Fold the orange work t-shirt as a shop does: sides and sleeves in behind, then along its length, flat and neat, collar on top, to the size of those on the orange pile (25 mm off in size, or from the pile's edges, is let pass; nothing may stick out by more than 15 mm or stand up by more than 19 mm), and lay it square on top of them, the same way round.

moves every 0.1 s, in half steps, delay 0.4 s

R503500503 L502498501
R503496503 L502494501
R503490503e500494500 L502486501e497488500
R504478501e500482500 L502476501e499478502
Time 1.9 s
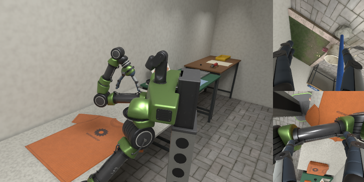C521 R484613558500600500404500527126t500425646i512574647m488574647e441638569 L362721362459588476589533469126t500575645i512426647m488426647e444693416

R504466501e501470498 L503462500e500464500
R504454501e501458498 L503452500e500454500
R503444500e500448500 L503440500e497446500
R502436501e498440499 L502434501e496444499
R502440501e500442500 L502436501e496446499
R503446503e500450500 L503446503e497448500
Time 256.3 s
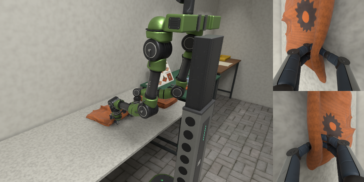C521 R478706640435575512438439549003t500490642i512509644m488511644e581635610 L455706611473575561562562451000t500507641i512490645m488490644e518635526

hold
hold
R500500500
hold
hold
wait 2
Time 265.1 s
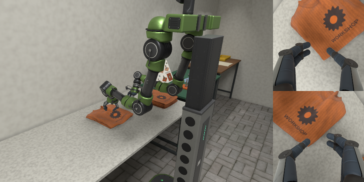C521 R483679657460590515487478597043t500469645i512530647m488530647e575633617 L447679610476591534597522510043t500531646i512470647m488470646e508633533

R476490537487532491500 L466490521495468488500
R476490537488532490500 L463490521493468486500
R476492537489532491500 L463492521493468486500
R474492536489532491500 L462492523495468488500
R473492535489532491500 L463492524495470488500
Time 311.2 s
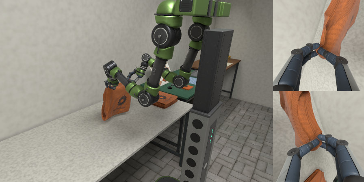C521 R484630655424563517459434563000t500494640i512506644m488507644e585614611 L447630609466563570570567475000t500506644i512495646m488493644e517614525

hold
hold
hold
R500500500 L500500500
R504504495 L504504495
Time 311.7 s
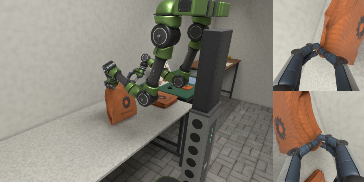C521 R483631656424563517459434563000t500494640i512506644m488507644e584614611 L446631610466563570571566475000t500506644i512495646m488493644e517614525

R512512489501500498500 L513512488499500502500
R524518481503500497500 L523518480497500503500
R529524475505500497500 L528524474496500502500
R531528474 L532528472496500502500
R532532475505500497500 L532532472496500502500
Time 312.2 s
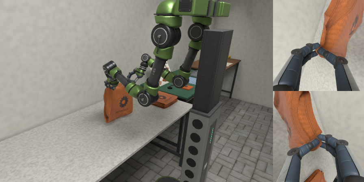C521 R483631656424563517459434563000t500494640i512506644m488507644e584614611 L446631610466563570571566475000t500506644i512495646m488493644e517614525

R534534473504500495500 L532536472495500503500
R534536473505498494500 L535538472493500502500
R536540473504498493500 L536538470492500503500
R538542472504498493500 L539540470492500503500
R539542470504498493500 L539544470492502503500
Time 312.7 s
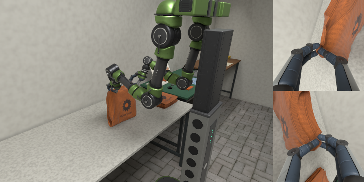C521 R488636651426564518458434562000t500494640i512506644m488507644e591616606 L451636605465564568570566473000t500506644i512495646m488493644e523616520

R540544469505498491500 L540546469490502502500
R542546470505498491500 L540546469490502502500
R543550469505498491500 L540548469490502502500
R543552469505498491500 L542550467490502502500
R544552467505498491500 L542552467490502502500
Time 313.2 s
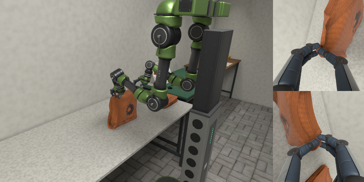C521 R495645646428567519455434560000t500494640i512506644m488507644e598617601 L459645599464567565569566470000t500506644i512495646m488493644e531617514

R544552467505498491500 L544552467490500502500
R544554467504498490500 L544554467490502502500
R544554467505498491500 L544554467490502502500
R544554467505498491500 L543554466490502502500
R546556465504498490500 L544554464490502502500
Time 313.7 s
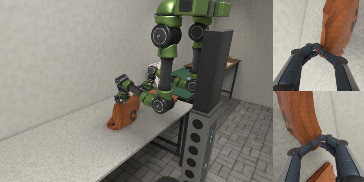C521 R503655639432570521450435557000t500494640i512506644m488507644e607617596 L467655593464571561567565465000t500506644i512495646m488493644e538617507

R546554465504498490500 L544554464492502501500
R546554465502498491500 L544554464490502499500
R546554465502498491500 L546554465491502498500
R546554468501498490500 L543554466491502498500
R546556468501496490500 L543554466491502498500
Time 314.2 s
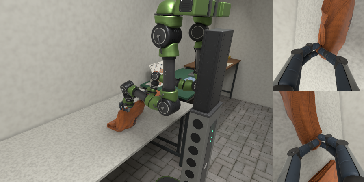C521 R512667632437574522446437555000t500494640i512506644m488507644e616615592 L476667586464574556566563460000t500506644i512495646m488492644e545616500

R543554469499496492500 L542554467491502498500
R544554467499498492500 L543554466491502498500
R543552469499498492500 L542552467493502499500
R543550469499498492500 L542550467493502499500
R542550470499498492500 L540548469493502499500
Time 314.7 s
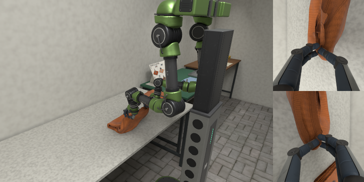C521 R522680625441578522441440554000t500494640i512506644m488507644e624614590 L486680579465578552567559455000t500506644i512495646m488492644e550614493

R542548470501496493500 L537548469491502498500
R540546472501496493500t500521487 L537546469491502498500
R540544472501498493500 L536544470493502499500
R536542473499498492500 L536542470493502499500
R536540473499498492500 L535540472
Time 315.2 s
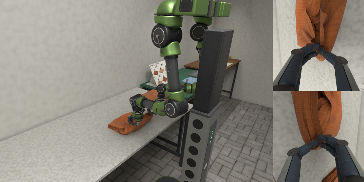C521 R530689619445581521437444554000t500494640i512506644m488507644e628612590 L493689573467581549567557452000t500506644i512495646m488492644e552612489

R535538475499500492500 L535538472494500498500
R535536475 L534536473494500498500
R532534478500500494500 L529532475494500498500
R531532479500500494500 L528530477494500498500
R524524484 L523524480
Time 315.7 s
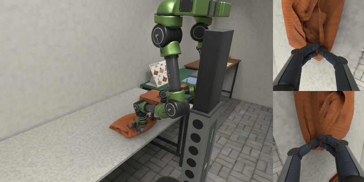C521 R537699613449583520434447553000t500495640i512506644m488507644e632611591 L501699567468583545567554448000t500506644i512495646m488492644e552611485

R518516489
R510508495
hold
hold
hold
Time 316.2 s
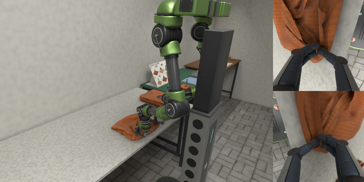C521 R543705608452585520433449554000t500495640i512506644m488507644e635611593 L507705562469585542568551447000t500506644i512495646m488492644e552610482

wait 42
R500500500500500500500 L500500500500500500500
hold
hold
hold
R503500500
Rt500518490i500484492m500483492 Lt500475483i500522487m500517491
Rt500504498i500497498m500496497 Lt500492494i500506495m500504497
Rt500486504i500513502m500512502 Lt500512501i500487500m500488502
R503502500t500480505i500518503m500517502 Lt500520502i500481500m500483502
Rt500478504i500519502m500518502 Lt500522503i500480501m500481503
Rt500483502i500510501 Lt500518501i500488500m500490501
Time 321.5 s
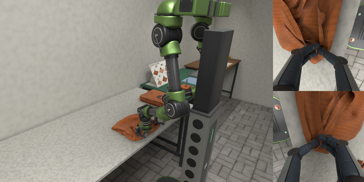C521 R544706608451585520433449554000t500494641i512506644m488507644e635610593 L508706562470585542568551447000t500506644i512495646m488492644e552610482

Rt500488501m500504500 Lt500512500i500496500
Lt500507500
R500496500t500493501i500501500m500501500 L501494498t500505500i500499500m500499500
R502486501501500498500t500495501m500501500 L500484497t500502500
R502474504501500496500t500495501i500503500m500502500 L497474497497498500500t500498500i500502500m500502500
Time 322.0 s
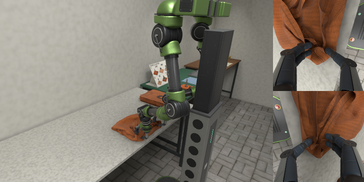C521 R544706608452585520433449554037t500472645i512525646m488526646e635610593 L508706562469585542568551447038t500529645i512474646m488474647e552610482

R500464506t500497500i500502500 L496464499i500498500m500498500
R499458507503502497500t500498500i500503500m500502500 L492458501496498502500t500497500i500496500m500496500
R498452509503502497500t500503499 L492452501496498502500t500498500
R494448510503502497500i500502500m500502500 L489448501496498502500t500499500m500497500
R492446512503502497500t500504499 L487446502495496503500
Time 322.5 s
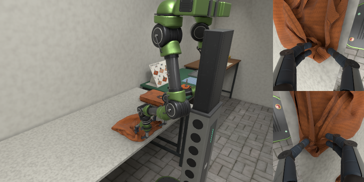C521 R544703608453586520432450554045t500465646i512527646m488527646e636610593 L508703561469586541568550447042t500533645i512475646m488475646e552610481

R493446515505504497500t500502500i500502500m500502500 L485446503t500501500i500498500m500498500
R491444516505504497500 L482444503496496505500i500499500
R490444518505504497500t500499500m500502500 L480444504496496505500i500498500
R489444519505504497500t500499500i500501500 L479444506496496505500t500501500
R489446519505504497500i500501500 L476446506495496503500t500501500m500499500
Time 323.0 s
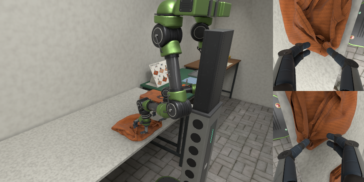C521 R543693610455587522431451554045t500467645i512530647m488530646e637610592 L505693562467587538568549446044t500531645i512470646m488470647e553609479

R487448521505504497500i500501500 L476450506495496503500t500501500
R487452521504502495500t500499500i500501500m500501500 L476452506495498503500t500501500i500499500m500499500
R487456521504502495500i500501500 L476456506496498505500t500501500m500499500
R489462519504502495500i500501500m500501500 L476460506496498505500t500501500m500499500
R490466518i500501500 L479466506
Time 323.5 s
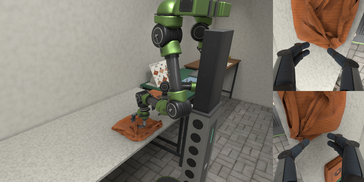C521 R541680615458587527432450554047t500467645i512532647m488532646e636610592 L500680563464587534569549447047t500533645i512468646m488468647e553610481

R493474515504502498500 L486476504497498503500
L493486502499498502500
hold
L500498500
hold
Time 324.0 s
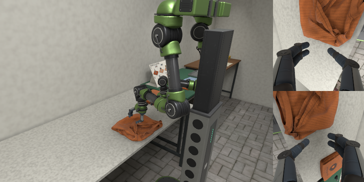C521 R539673618461587530431451553049t500466645i512532646m488532646e633611591 L496673564462587531568550446049t500533645i512468646m488468646e552611483

hold
hold
L500500500
R498502499 L499500502
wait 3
R502498507 L502504507500496497500
R505498512 L504506514500490494500t500501500i500499500m500499500
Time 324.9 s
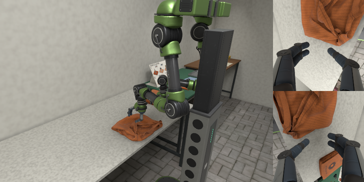C521 R539672619461587531431451553049t500466645i512533646m488533646e632611591 L495672564461587531568550446049t500534645i512468646m488468646e552611484

R509498521 L505508525502486491500
R510500525 L507508532502482489500
R512500529500500503500 L507510538502478489500t500501500i500499500m500499500
R514500533 L509512542502476486500m500499500
R515498537 L509514548502474486500
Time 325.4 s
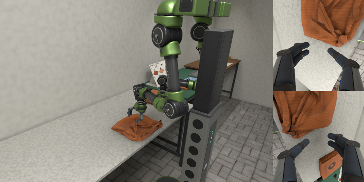C521 R539672620461587531431451553049t500466645i512533646m488533646e632612591 L495672566462587529571548449050t500534645i512467646m488467646e551612485

R514498539502502501500 L511514549502472483500t500501500i500499500m500499500
R516498540 L509514550502472483500
R516500540 L509514550503470481500t500501500i500498500m500499500
R517500541502500501500 L509516550504472483500m500499500
R516500540 L509516550503472484500t500501500m500499500
